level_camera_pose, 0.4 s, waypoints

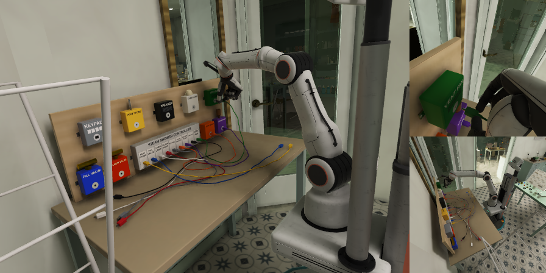R 73 260 1440, -34 90 28, 64 0 77, 2, tips 25 50 154, 25 82 157, 9 65 89, -14 61 79, -32 60 72. Base. Camera 485, -3 30 95, 99 10 0
R518565610466590528564500577002t500500500i500500500m500500500r500500500l500500500 B500500500

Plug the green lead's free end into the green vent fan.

R515565613465589529564500577000t501505498i501495498m500499500l501500500
